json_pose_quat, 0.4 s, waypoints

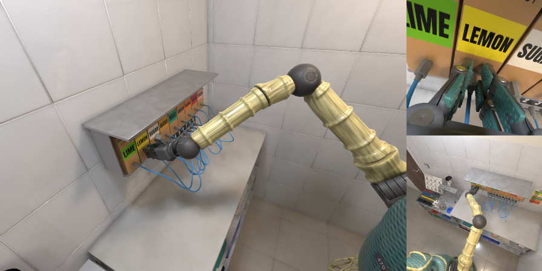R 1026 -314 382, 84 -36 -41, -39 -92 1, 16. Base. Camera 714 314 919, 9 -81 -57, -99 -10 -2
{"arm": {"position": [1.026, -0.314, 0.382], "rotation": [0.111, 0.824, -0.164, 0.530], "gripper": 0.016}, "base": [0.000, 0.000, 0.000]}

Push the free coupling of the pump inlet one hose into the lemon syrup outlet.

{"arm": {"position": [1.037, -0.319, 0.382], "rotation": [0.111, 0.815, -0.162, 0.545], "gripper": 0.008}, "base": [0.000, 0.000, 0.001]}
